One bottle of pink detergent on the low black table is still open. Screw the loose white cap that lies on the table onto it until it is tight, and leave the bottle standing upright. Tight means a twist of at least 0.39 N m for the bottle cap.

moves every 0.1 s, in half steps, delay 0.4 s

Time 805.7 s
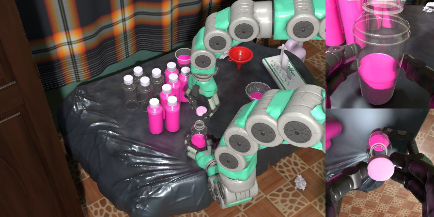C547 R521757485500600500582500443024t500479645i512520646m488520646e580667478 L520793484474524594596500526046t500532645i512469646m488468646e537713413

R496528498
R496540498
R494542499
R496538501e487518494
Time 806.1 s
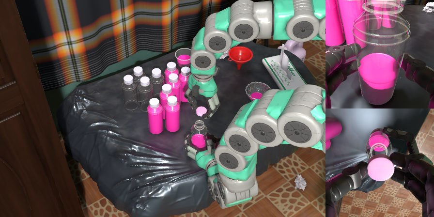C547 R521758485500600500582500443024t500479645i512520646m488520646e580667478 L520793484474524594596500526046t500532645i512469646m488468646e537713413

R497530499e487502494
R500520500e489496495
R499514498e494498494
R500512500
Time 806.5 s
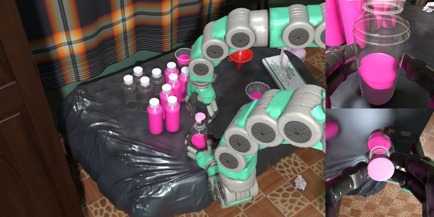C547 R520766485500600500582499442024t500479645i512520646m488520646e578674477 L521793484474524594596500526046t500532645i512469646m488468646e537713413

R500510500t500519493i500485495m500487496
R501510502t500522491i500484495m500485495
R501510502t500524489i500482494m500483494
Rt500525489i500481494
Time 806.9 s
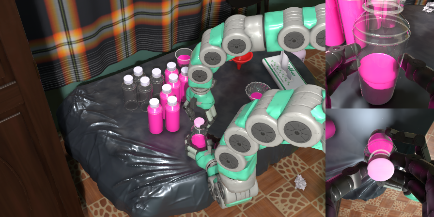C547 R519771485500600500582500443024t500478645i512520646m488520645e576674476 L521793484474524594596500526046t500532645i512469646m488468646e537713413

hold
Rm500482494
R502508499
R502504499
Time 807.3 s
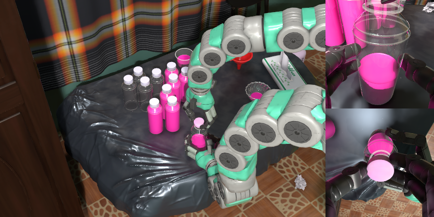C547 R519771485500600500582500443024t500478645i512519645m488519645e576675476 L520793484474524594596500526046t500532645i512469646m488468646e537713413

R503500501
R503498501
R503498501
R503502501t500522491i500483494m500484494
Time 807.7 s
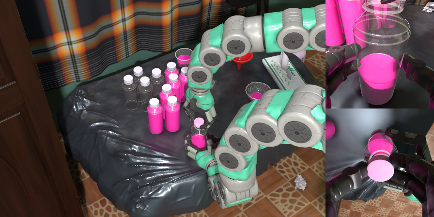C547 R519771485500600500582500442024t500479645i512519645m488519645e576674476 L521793484474524594596500526046t500532645i512469646m488468646e537713413

R500506500t500517494i500486496m500487496
R500508500
R500508500
Ri500486495
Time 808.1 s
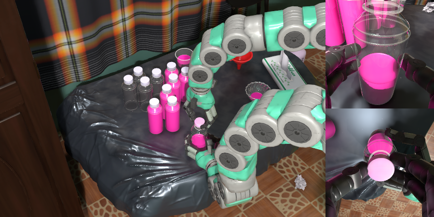C547 R520771485500600500582500443024t500479645i512520646m488520646e576673476 L520793484474524594596500526046t500532645i512469646m488468646e537713413

Rt500520492i500484494m500485495
Rt500522490i500482493m500483494
Rt500525489i500480493m500482493
R502504499500504500500
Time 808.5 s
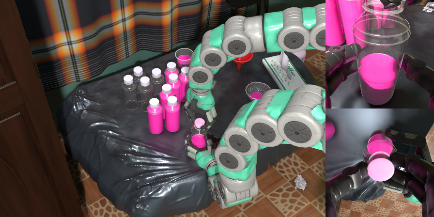C547 R520772485500600500582500443024t500479645i512520647m488520646e576674476 L520793484474524594596500526046t500532645i512469646m488468646e537713413

R502504499500522500500
R500504500500544500500
R500504500500572500500
R502504499500596500500
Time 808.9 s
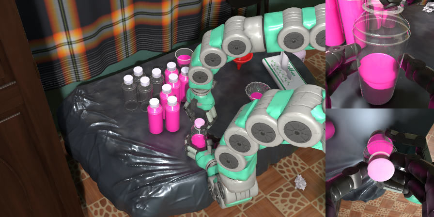C547 R520772485500600500582500443024t500479645i512520646m488520646e576674476 L520793484474524594596500526046t500532645i512469646m488468646e537713413

R503506501500606500500
R500504500502608499500
R500504500501608497500
R502506499499608498500
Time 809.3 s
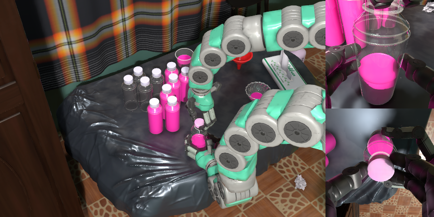C547 R520772485500600500560500420024t500479645i512520646m488520646e575672476 L520793484475524594596500526046t500532645i512469646m488468646e537713413

R502504499500606500500
R500504500502608499500
R502504499502608499500
R502504499502608499500
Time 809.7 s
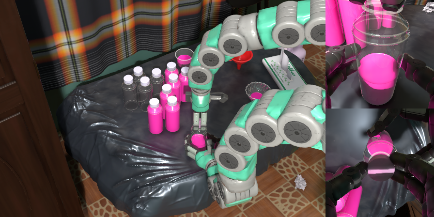C547 R520772485500600500485500401024t500479645i512520646m488520646e571667473 L520793484475524594596500526046t500532645i512469647m488468647e537713413

R500504500502608499500
R500504500502608499500
R500504500502608499500
R498504501502608499500
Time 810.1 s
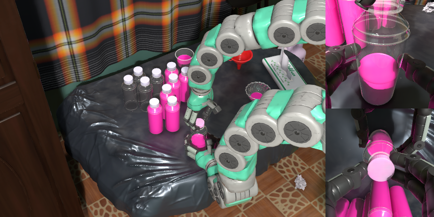C547 R520772485499600499420499441024t500479645i512520646m488520646e569664470 L520793484475524594597500526046t500532645i512469647m488468647e537713413

R498504501500606500500
R500504500500608500500e496512476
R500504500502608499500
R500504500502608499500
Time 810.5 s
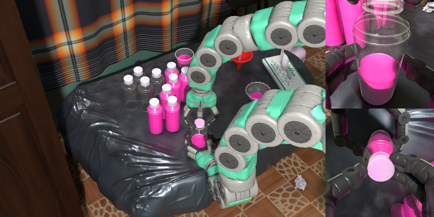C547 R520772485500600500401500516024t500479645i512520646m488520646e567664467 L521793484475524594596500526046t500532645i512469647m488468647e537713413

R500504500502608499500
R500506500502608499500
R500506500502608499500
R500506500502608499500
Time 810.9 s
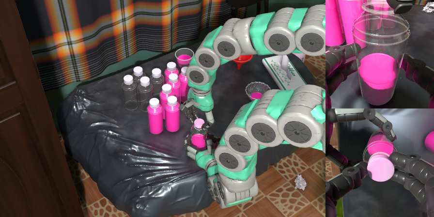C547 R520772485500600500442500581024t500479645i512520646m488520646e567666463 L520793484475524594596500526046t500532645i512469647m488468647e537713413

R500504500502606499500
R501504502502608499500
R501506502502608499500e503520491
R500504500500604500500e501510497
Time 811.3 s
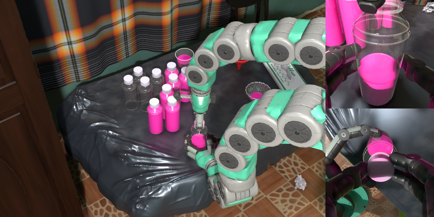C547 R520772485500600500517500598024t500479645i512520646m488520645e567670458 L520793484475524594596500526046t500531645i512469647m488468647e537713413

R501504502500586500500e502510499
R501504502500562500500t500519493i500485495m500486496
R500504500500534500500t500506498i500495499m500495499
R500504500t500499500i500501500m500501500
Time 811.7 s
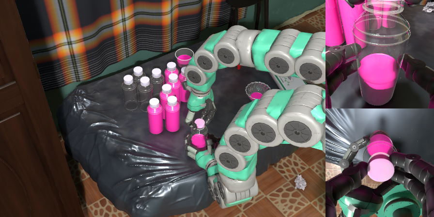C547 R520773485500600500582500557024t500479645i512520646m488520645e568675454 L521793484475524594596500526046t500531645i512469647m488468647e537713413

Rt500499500i500501500m500501500
Rt500499500i500502500m500502500
Rt500498500i500502500m500502500
Rt500495500i500507500m500506500
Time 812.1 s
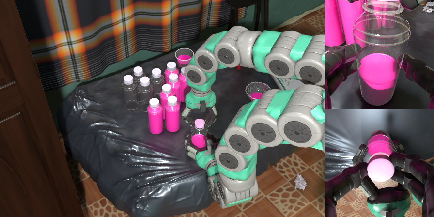C547 R520773485500600500599500514024t500478645i512520646m488520646e568676454 L521793484475524594596500526046t500531645i512469647m488468647e537713413

Rt500492500i500508500m500509500
R500500500t500494500m500506501
hold
R500500500500498500500
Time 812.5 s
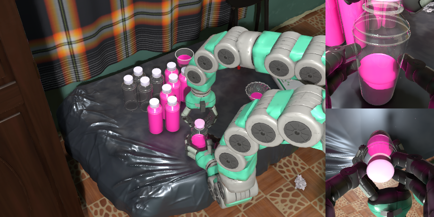C547 R520773485500600500599500513029t500476645i512522647m488522646e568676454 L521793484475524594596500526046t500531645i512469647m488468647e537713413

R500500500500482500500
R500500500500462500500
R500498500500438500500
R502498499500420500500
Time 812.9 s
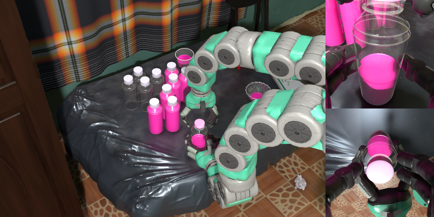C547 R520773485500600500599500513044t500469645i512529647m488530647e568676454 L520793484475524594596500526046t500531645i512469647m488468647e537713413

R500498500500412500500
R500498500500410500500
R503500501500410500500
R500496500500414500500
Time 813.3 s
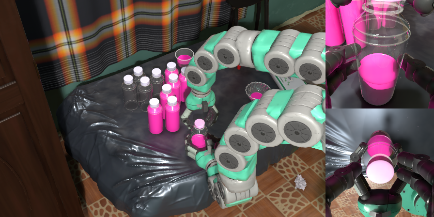C547 R520773485500600500592500539044t500469645i512530647m488530647e568675455 L520793484474524594596500526046t500531645i512469647m488468647e537713413

R500498500497430499500
R501500502497450499500
R501500502500472500500
hold
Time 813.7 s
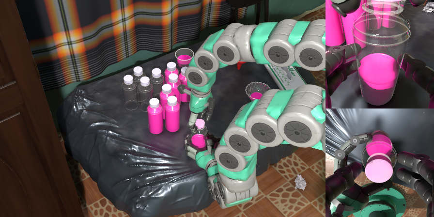C547 R520773485500600501548499588044t500469645i512530647m488530647e567669458 L520793484474524594596500526046t500531645i512469647m488468647e537713413

hold
R501498497t500503500i500497500m500498500
R499496496t500504499i500497499m500497499
Rt500512497i500491498m500491498
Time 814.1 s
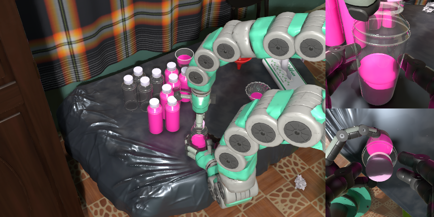C547 R520773485500600500510500599044t500469645i512530647m488530647e566667461 L520793484474524594596500526046t500531645i512469647m488468647e537713413

Rt500504500i500496500m500495500
Rt500503501i500496501m500496501
Rt500496502i500497501m500497501 Lt500475493i500521494m500522494
Ri500496500m500496500
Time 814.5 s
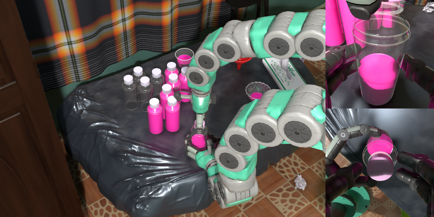C547 R520772484500600501510499599041t500471645i512528647m488528647e566666461 L521793484475524594596500526046t500531645i512469647m488468647e537713413

Rt500498500i500495500m500495500
Ri500495500m500495500
Rt500503499i500498499m500498499
Rt500513496i500492497m500492497
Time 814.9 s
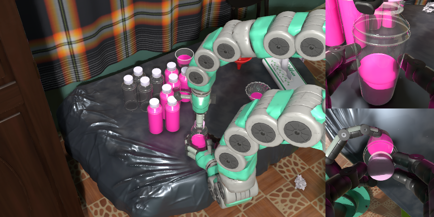C547 R520772484500600500510500599031t500475645i512523647m488523647e566666461 L521793484475524594596500526046t500531645i512469647m488468647e537713413

Rt500522492i500485494m500485494
Rt500525490i500482493m500481492
R500500500500502500500t500523491i500481493
R500498500500516500500i500480492m500480492
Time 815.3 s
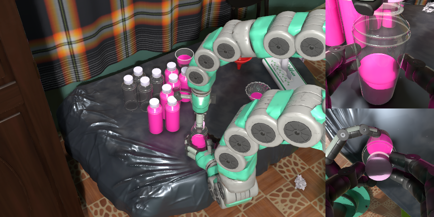C547 R520772484500600500510499599029t500474645i512520647m488519647e566666461 L520793484474524594596500526046t500532645i512469646m488468647e537713413

R500500500500530500500
R500500500500536500500
R499500498500536500500
R499500498500538500500
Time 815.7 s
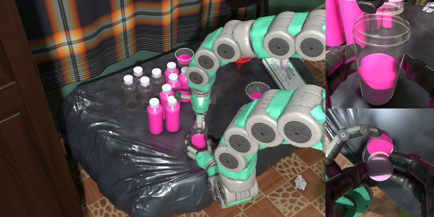C547 R520772484500600501511499599024t500478644i512519646m488519646e566666461 L521793484475524594596500526046t500532645i512469646m488468646e537713413

R499500498500536500500
R500502500500532500500
R502500499500530500500e502512489
R502500499500528500500
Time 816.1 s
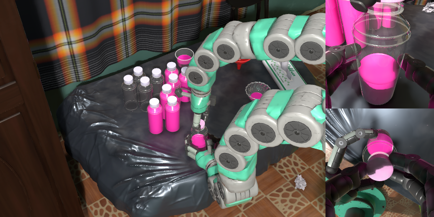C547 R520772484500600500535500594024t500478645i512519646m488518646e567668459 L521793484475524594596500526046t500532645i512469646m488468646e537713413

R499500498500526500500
R498500501500528500500
R497500499500528500500
R497502499500528500500
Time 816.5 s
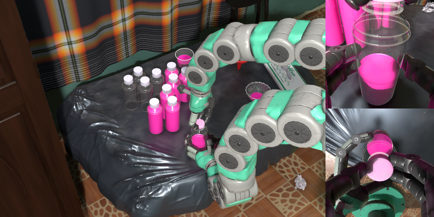C547 R520772484500600500557500582024t500478645i512518646m488519646e567670457 L521793484475524594597500526046t500531645i512469647m488468647e537713412

R500502500500526500500
R502502499500518500500
hold
hold
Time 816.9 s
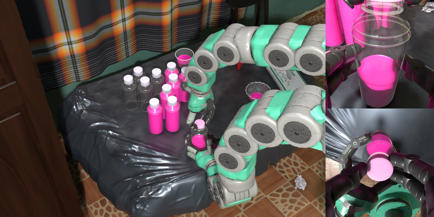C547 R520772484501600500572500570024t500478645i512518646m488519646e567671456 L520793484475524594597500526045t500531645i512470646m488468647e536713412

hold
R501502502500510500500
R500502500500518500500
R500502500500520500500
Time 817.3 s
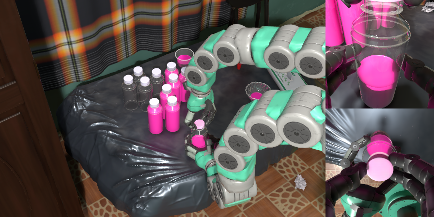C547 R520772484500600500579500561024t500478645i512518646m488519646e567672455 L520793484475524594597500525044t500530645i512470646m488468647e536713412

R500502500500520500500
hold
R500502500500506500500
hold
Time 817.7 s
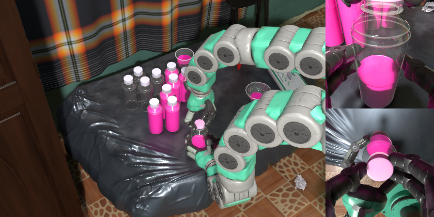C547 R520772484500600500582500557024t500478645i512518646m488519646e567673455 L521793484476524594597500525044t500530645i512470646m488468647e536713412

hold
R499502498500510500500
R499502498502514499500t500523490i500482493
R499502498502516499500
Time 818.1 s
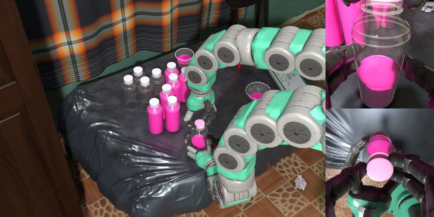C547 R520772484500600500587500550024t500477645i512518646m488519646e567673455 L521793484476524594597500525044t500530645i512470646m488468647e536713412

R500500500500516500500
R500500500
Ri500485494m500479492
hold
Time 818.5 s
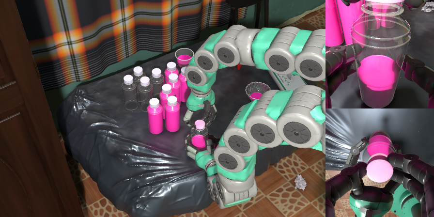C547 R520773484500600500589500546024t500477645i512517645m488519646e567674455 L521793484476524594597500525044t500530645i512470646m488468647e536713412

hold
Rt500512496i500492498m500489497 Lt500488497i500511497m500512497
Rt500499500i500499500m500499500 Lt500501500i500501500m500501500
Ri500501500m500501500 Li500499500m500499500
